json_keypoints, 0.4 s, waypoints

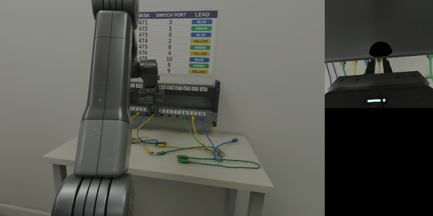R 627 263 912, 35 13 -93, 33 -94 0, 20. Base. Camera -145 -244 1144, 84 50 -22, 51 -86 3
{"arm": {"points": [585.0, 247.6, 1023.6, 620.7, 281.6, 912.4, 634.1, 243.9, 912.3]}, "base": [0.0, 0.0, 0.000]}

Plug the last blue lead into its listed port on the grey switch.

{"arm": {"points": [582.1, 247.0, 1027.9, 617.1, 284.5, 916.9, 632.9, 240.0, 916.9]}, "base": [-0.2, -0.1, 0.000]}
